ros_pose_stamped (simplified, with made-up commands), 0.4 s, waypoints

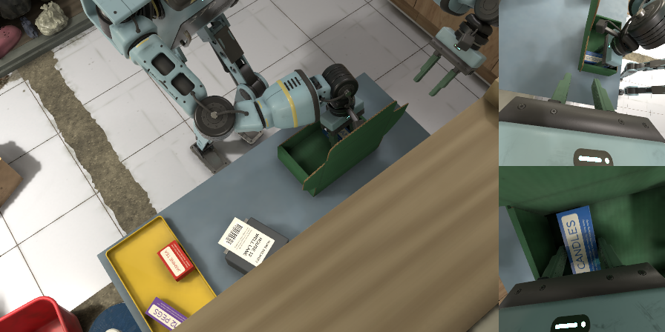R 583 18 802, 28 -3 -96, -10 -100 1, 58. L 675 164 1003, -9 -63 -77, -99 12 2, 39. Base. Camera 862 -524 1914, -33 25 -91, 69 72 -6
right_pose: {position: {x: 0.5830, y: 0.0178, z: 0.8021}, orientation: {x: 0.989, y: -0.048, z: 0.140, w: 0.010}}
right_gripper: {position: 0.0583}
left_pose: {position: {x: 0.6747, y: 0.1636, z: 1.0027}, orientation: {x: 0.625, y: -0.702, z: 0.219, w: 0.261}}
left_gripper: {position: 0.0394}
base: {forward: 0.0000, left: 0.0000, turn_left: 0.000}

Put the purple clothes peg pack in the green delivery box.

right_pose: {position: {x: 0.5828, y: 0.0179, z: 0.8176}, orientation: {x: 0.989, y: -0.048, z: 0.141, w: 0.010}}
left_pose: {position: {x: 0.6746, y: 0.1637, z: 1.0026}, orientation: {x: 0.625, y: -0.702, z: 0.219, w: 0.261}}
base: {forward: 0.0000, left: -0.0001, turn_left: 0.000}
